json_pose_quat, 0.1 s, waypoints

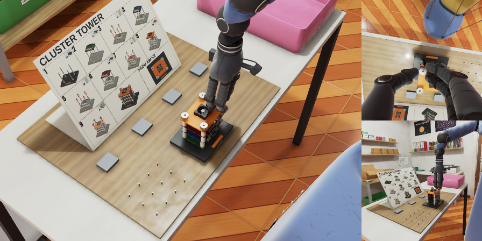R 533 -98 143, -2 4 -100, -42 91 5, 15, tips 0 -19 177, 15 18 178, -15 19 178. Camera -79 463 1088, 51 -35 -78, -57 -82 0
{"arm": {"position": [0.533, -0.098, 0.143], "rotation": [0.005, 0.216, -0.976, -0.023], "gripper": 0.015, "thumb": [0.000, -0.019, 0.177], "index": [0.015, 0.018, 0.178], "middle": [-0.015, 0.019, 0.178]}}

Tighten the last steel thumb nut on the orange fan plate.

{"arm": {"position": [0.533, -0.098, 0.135], "index": [0.015, 0.017, 0.178], "middle": [-0.015, 0.018, 0.178]}}
